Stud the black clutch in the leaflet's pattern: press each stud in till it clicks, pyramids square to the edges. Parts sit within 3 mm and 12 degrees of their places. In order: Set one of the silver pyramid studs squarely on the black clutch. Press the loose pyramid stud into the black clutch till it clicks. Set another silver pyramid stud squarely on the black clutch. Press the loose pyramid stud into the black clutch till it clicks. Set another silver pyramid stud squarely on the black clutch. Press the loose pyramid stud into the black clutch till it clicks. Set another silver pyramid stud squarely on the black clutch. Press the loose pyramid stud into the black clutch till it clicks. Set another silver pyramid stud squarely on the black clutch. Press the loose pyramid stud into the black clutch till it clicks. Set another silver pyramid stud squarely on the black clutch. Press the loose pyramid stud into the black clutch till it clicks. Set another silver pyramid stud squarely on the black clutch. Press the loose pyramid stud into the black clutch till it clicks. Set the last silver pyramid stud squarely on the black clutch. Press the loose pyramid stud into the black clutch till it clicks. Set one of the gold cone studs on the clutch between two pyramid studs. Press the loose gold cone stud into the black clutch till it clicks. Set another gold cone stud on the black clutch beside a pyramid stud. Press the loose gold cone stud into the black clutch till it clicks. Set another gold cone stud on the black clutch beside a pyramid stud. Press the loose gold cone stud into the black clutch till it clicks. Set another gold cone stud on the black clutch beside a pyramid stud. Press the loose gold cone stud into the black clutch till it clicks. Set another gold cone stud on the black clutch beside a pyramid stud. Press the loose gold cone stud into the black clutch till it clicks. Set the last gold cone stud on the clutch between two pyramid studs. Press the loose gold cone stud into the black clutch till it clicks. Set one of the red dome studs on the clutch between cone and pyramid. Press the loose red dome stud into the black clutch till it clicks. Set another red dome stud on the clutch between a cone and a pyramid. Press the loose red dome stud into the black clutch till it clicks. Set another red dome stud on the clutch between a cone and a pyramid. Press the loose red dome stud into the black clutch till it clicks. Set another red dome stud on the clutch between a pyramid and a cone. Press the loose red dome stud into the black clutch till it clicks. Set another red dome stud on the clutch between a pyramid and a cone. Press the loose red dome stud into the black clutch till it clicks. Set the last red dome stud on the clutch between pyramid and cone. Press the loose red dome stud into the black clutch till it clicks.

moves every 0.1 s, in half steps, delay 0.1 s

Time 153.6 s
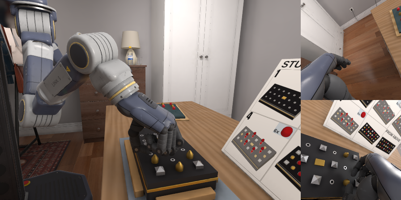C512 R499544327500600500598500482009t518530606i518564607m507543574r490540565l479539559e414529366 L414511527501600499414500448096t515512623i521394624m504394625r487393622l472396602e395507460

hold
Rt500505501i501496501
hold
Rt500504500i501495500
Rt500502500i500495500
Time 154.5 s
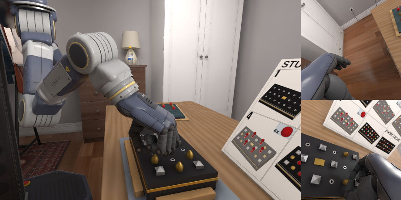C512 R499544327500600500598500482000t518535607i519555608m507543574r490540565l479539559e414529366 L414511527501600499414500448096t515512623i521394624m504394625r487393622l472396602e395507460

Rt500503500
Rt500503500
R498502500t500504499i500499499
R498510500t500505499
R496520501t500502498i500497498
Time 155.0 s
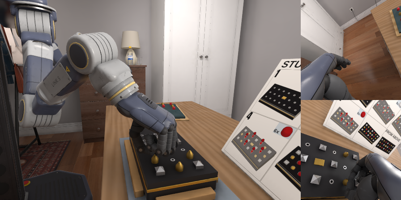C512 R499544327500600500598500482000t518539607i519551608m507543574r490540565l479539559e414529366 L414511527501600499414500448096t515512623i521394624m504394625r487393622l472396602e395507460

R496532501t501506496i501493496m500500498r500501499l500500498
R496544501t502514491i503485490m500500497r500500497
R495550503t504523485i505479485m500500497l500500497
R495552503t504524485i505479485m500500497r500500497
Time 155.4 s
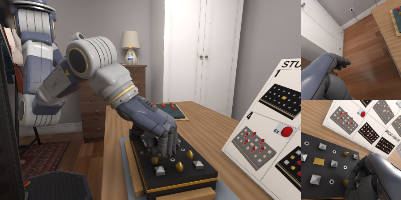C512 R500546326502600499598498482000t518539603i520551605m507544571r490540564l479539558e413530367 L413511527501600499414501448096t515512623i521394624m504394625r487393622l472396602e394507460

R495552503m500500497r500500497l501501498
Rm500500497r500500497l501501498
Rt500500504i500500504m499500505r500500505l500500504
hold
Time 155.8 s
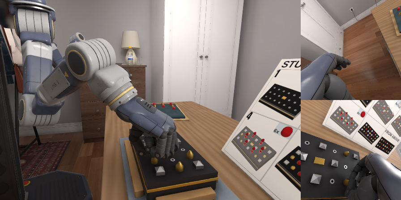C512 R499546326503600499598497482000t518540603i520551604m507544568r490540560l479540555e414530367 L413511527501600499414501448096t515512623i521394624m504394625r487393622l472396602e394507459

R497536503t500489504i498514504r499501504l500499504
R496508501t500489504i498515504r500500501
R497488505t500486506i498515504
R495474515t499486506i499506500
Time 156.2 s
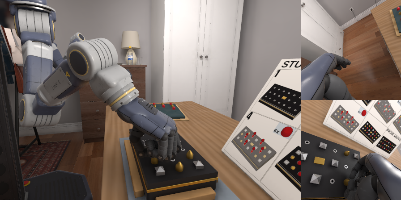C512 R500546326500600500598500482004t518534603i518563608m506544574r490540566l479539560e415529366 L414511526501600499414500449096t515512623i521394624m504394625r487393622l472396602e394507459

R492476539t499493503e504496501
R494486569500502498500t499501500i499500500
R498496588500504500500t500504499
R501502600
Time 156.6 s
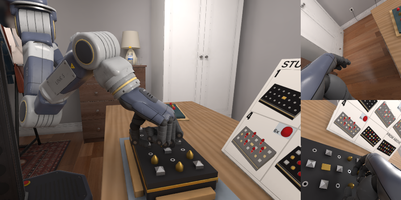C512 R500542337500600500598500481015t517525608i517566608m506544574r490540566l479539560e413532371 L414511527501600499414501448096t515512623i521394624m504394625r487393622l472396602e395507460

R500502604500502500500
R500502606t500501499
R500500606500502500500
R500500604
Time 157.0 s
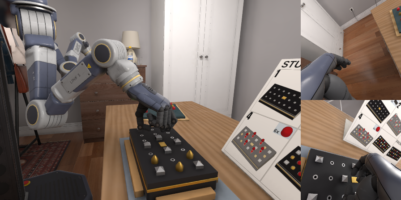C512 R500542357500600500598500479012t517528607i517566608m506544574r490540566l479539560e412535378 L414511527501600499414500448096t515512623i521394624m504394625r487393622l472396602e394507460

R500502604500502500500e509504514
R500502604
R498502605502502500500
R498502605502502500500
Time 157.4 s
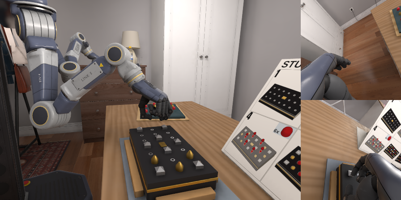C512 R501542383500600500597500477012t517528606i517566608m506544574r490540566l479539560e411538386 L414511527501600499414500448096t515512623i521394624m504394625r487393622l472396602e395507460

R500504604500502500500
R500508604500502500500
R500510604500502500500
R500510604500502500500e546486504
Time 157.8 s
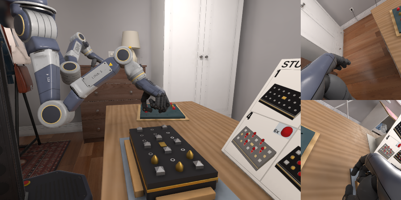C512 R502543406500600500597500476012t517528606i517566608m506544574r490540566l479539560e416537389 L414511527501600499414500448096t515512623i521394624m504394625r487393622l472396602e395507460

R500510604500502500500
R500510604500504500500
R500510604
R500510604502502500500
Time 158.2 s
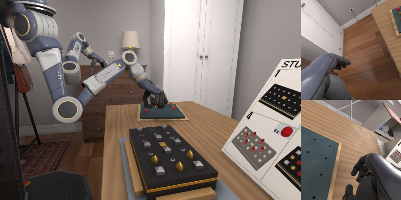C512 R502545427500600499596500474012t517528606i517566608m506544574r490540566l479539560e423535392 L414511527501600499414500448096t515512623i521394624m504394625r487393622l472396602e394507460

R500510604502502500500
R500510604
R499510602500502500500e553468546
R499512600e550466551
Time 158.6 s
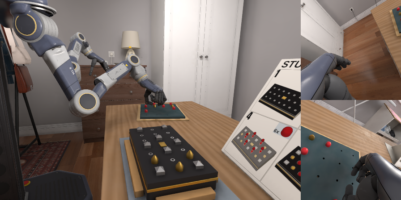C512 R503548453500600500596500472012t517528606i517566608m506544574r490540566l479539560e437529403 L414511527501600499414500448096t515512623i521394624m504394625r487393622l472396602e394507460

R499512592502502500500e538468553
R498512578502502500500
R498510556
R496508538500502500500
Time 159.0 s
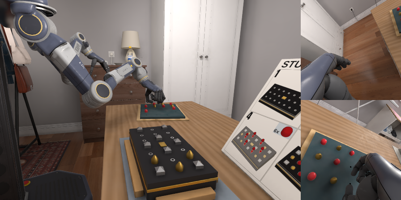C512 R504550472500600500595500470012t517528606i517566608m506544574r490540566l479539560e442523414 L414511527501600499414500448096t515512623i521394624m504394625r487393622l472396602e394507459

R496506521
hold
R498500500
hold
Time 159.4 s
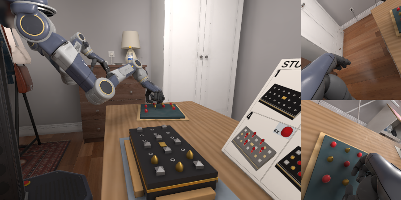C512 R504551476500600500595500469012t517528606i517566608m506544574r490540566l479539560e443522417 L414511527501600499414500448096t515512623i521394624m504394625r487393622l472396602e394507459

hold
hold
R496514501
R496526501
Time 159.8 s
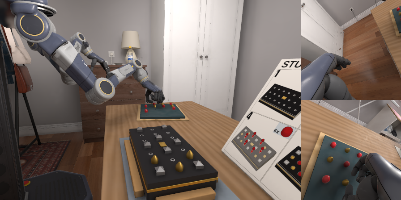C512 R504552476500600500595500469012t517528606i517566608m506544574r490540566l479539560e442523416 L414511527501600499414500448096t515512623i521394624m504394625r487393622l472396602e394507459

R496528501
R496520501
R496510501
hold
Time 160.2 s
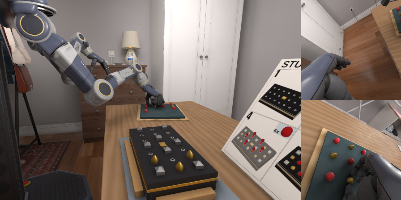C512 R504557476500600500595500469012t517528606i517566608m506544574r490540566l479539560e441524416 L414511527501600499414500448096t515512623i521394624m504394625r487393622l472396602e394507459

hold
Rt501504500i501495500
hold
Rt500504500
Ri500495500
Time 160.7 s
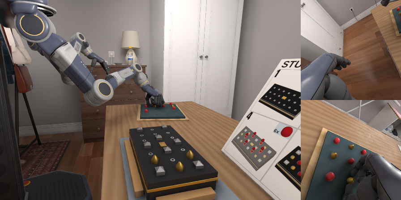C512 R504557476500600500595500469006t518531606i518562608m506544574r490540566l479539560e441524416 L414511527501600499414500448096t515512623i521394624m504394625r487393622l472396602e394507459

Rt500502500i500495500
Rt500501500i500498500
Rt500500499i500499499m500500499l500500499
Rt500502498i500498498m500500497r500500497l500500497
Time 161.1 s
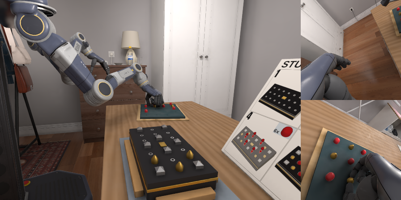C512 R504557476500600500595500469004t518532607i518560608m506544574r490540566l479539560e441524416 L414511527501600499414500448096t515512623i521394624m504394625r487393622l472396602e394507459

R498496498l501500497
R498484498t501503499i501496499m500500497r500500497
R497468495m500500497r500500497l501501497
R497456484m500500497
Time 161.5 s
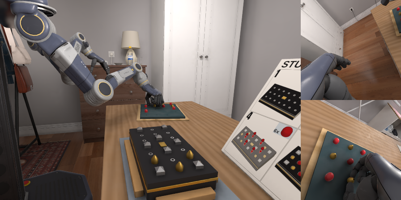C512 R504555475500600500595500469003t518533606i518559607m506544571r491540563l479539557e442523416 L414511527501600499414500448096t515512623i521394624m504394625r487393622l472396602e394507459

R499458459t500503499i500496498m500500497r500500497
R502474426m500500497l500500498e497510449
R503486401e486520434
R504490393m500501497r499501498l500501498
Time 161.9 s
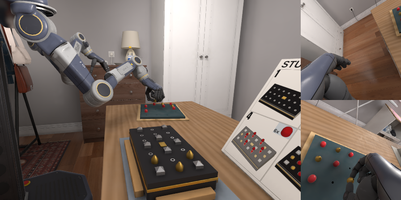C512 R504547463500600500595500469003t518533606i518559608m506544567r491540560l479540554e440526407 L414511527501600499414500448096t515512623i521394624m504394625r487393622l472396602e394507459

R503490391
R503488391
R504488393
R504490393r500502499e472510455
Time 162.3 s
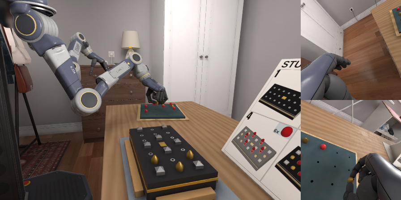C512 R506544439500600500595500469004t518533606i518559608m506545564r490540558l479541552e431532395 L414511527501600499414500448096t515512623i521394624m504394625r487393622l472396602e394507460

R503490391e475508458
R503490391e476506466
R504490393e481502469
R504488393e485498470
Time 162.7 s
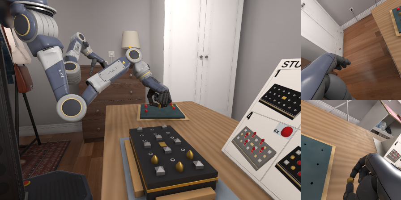C512 R507542414500600500595500469004t518533606i518559608m506545564r490542557l479541552e424534387 L414511527501600499414500448096t515512623i521394624m504394625r487393622l472396602e394507460

R503488391e492496471
R503490391498502498500e496494470
R504492393
R504494393
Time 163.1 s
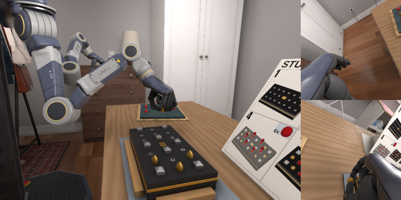C512 R509540390500600500595500469004t518533606i518559608m506545564r490542557l479541552e420534382 L414511527501600499414500448096t515512623i521394624m504394625r487393622l472396602e394507460

R504498403500500500500
R503506418
R501510438
R498510462
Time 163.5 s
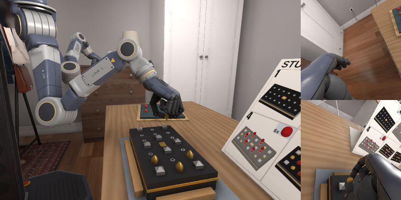C512 R510540369500600500595500469004t518533606i518559608m506545564r490542557l479541552e419533378 L414511527501600499414500448096t515512623i521394624m504394625r487393622l472396602e394507460

R496508480
R496504493
hold
hold
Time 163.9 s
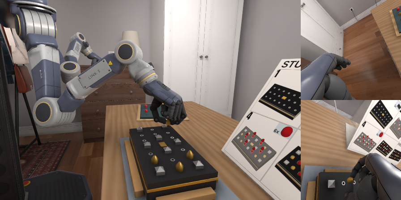C512 R510542365500600500595500469004t518533606i518559608m506545564r490542557l479541552e418533378 L414511527501600499414500448096t515512623i521394624m504394625r487393622l472396602e394507460

R497512503
R497522503
R497522503
R496516501
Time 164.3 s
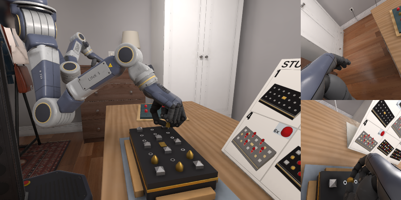C512 R510545366500600500595500469004t518533606i518559608m506545564r490542557l479541552e416534379 L414511527501600499414500448096t515512623i521394624m504394625r487393622l472396602e394507460

R496512501
R498510500
R498508500
R496508501
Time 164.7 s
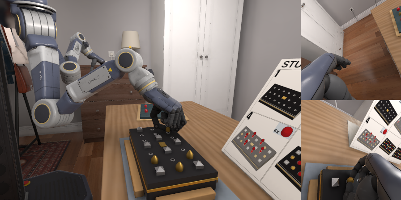C512 R510547366500600500595500469004t518533606i518559608m506545564r490542557l479541552e416535380 L414511527501600499414500448096t515512623i521394624m504394625r487393622l472396602e394507460

R496506501
hold
hold
Rt500501499i501498499
Rt500500501i500499500
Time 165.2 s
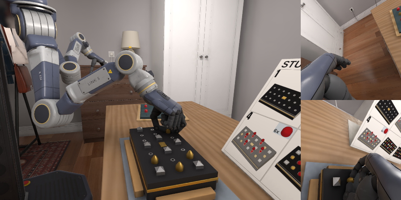C512 R510548366500600500595500469004t518533606i518559608m506545564r490542557l479541552e415535380 L414511527501600499414500448096t515512623i521394624m504394625r487393622l472396602e394507460

Rt500498500i500501500
Rt500497501i499503500
Rt500496500i500504500
hold
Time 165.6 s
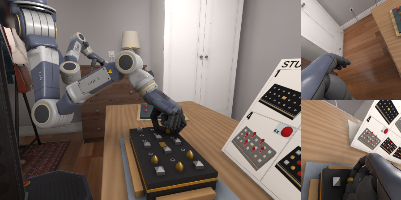C512 R510548366500600500595500469007t518531607i518561608m506545564r490542557l479541552e415535380 L414511527501600499414500448096t515512623i521394624m504394625r487393622l472396602e394507460

Rt500499500i500502500m500499503r500500502l500499502
Rm500500506
R496490501m500499507r500498506l500499505
R496472499m500500506l500499504
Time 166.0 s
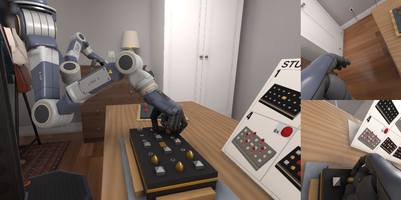C512 R510548366500600500595500469010t518529607i518564608m506544567r490542559l479540554e415535380 L414511527501600499414500448096t515512623i521394624m504394625r487393622l472396602e394507460

R498470498m500500504r500500504l500499504
R498484500r500500502e521486481
Rr500500502l501500502
Rm500500501
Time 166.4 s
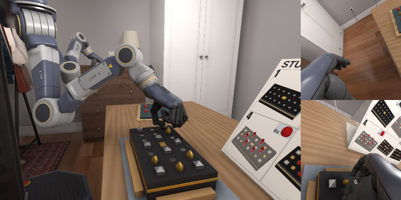C512 R510544365500600500595500469010t518529607i518564608m506544573r490541564l478539558e417533378 L414511527501600499414500448096t515512623i521394624m504394625r487393622l472396602e394507460

Rr500500502
Rt500505500i501495500
hold
Ri500495500
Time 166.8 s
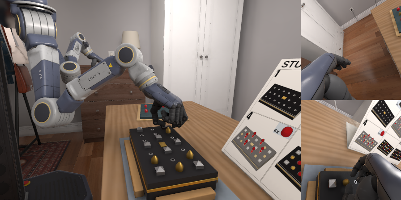C512 R510544365500600500595500469006t518531607i518562608m506544574r490540566l479539560e417533378 L414511527501600499414500448096t515512623i521394624m504394625r487393622l472396602e394507460

Rt500502500i500495500
Rt500502500i500495500
Ri501495500
Rt500503500i501495500
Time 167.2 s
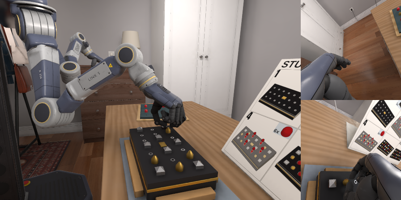C512 R510544365500600500595500469000t518535607i519556608m506544574r490540566l479539560e417533378 L414511527501600499414500448096t515512623i521394624m504394625r487393622l472396602e394507460

Rt500503500
Rt500503500i500497500
Rt500504499
R496504501t500505499
R496510501i500499499
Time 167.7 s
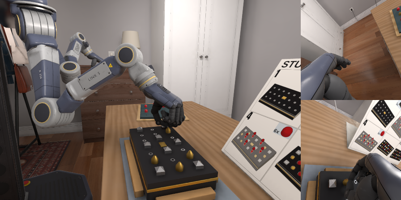C512 R510544365500600500595500469000t518538607i519552608m506544574r490540566l479539560e417533378 L414511527501600499414500448096t515512623i521394624m504394625r487393622l472396602e394507460

R496520499t500502499i500497498m500500499r500500498l500500499
R496532501t501506496i502493496m500500497r500500497l500500498
R496544501t502515490i503485490l500500497
R496550501t503523484i504479483m500500497r500500497
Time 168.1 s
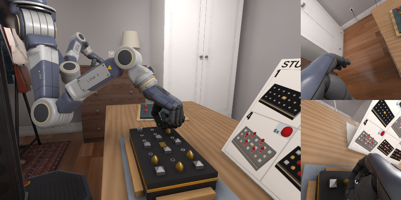C512 R510545365502600499595498469000t518540604i522551606m506544572r490540564l479539558e415534379 L413511527501600499414501448096t515512623i521394624m504394625r487393622l472396602e394507460

R496552501t503524485i502479485m500500497r500500497l501500497
R496552501m500500497
Rm500500497r500500497l501501498
Rt500500504i499500504m500500505r500500505l500500504
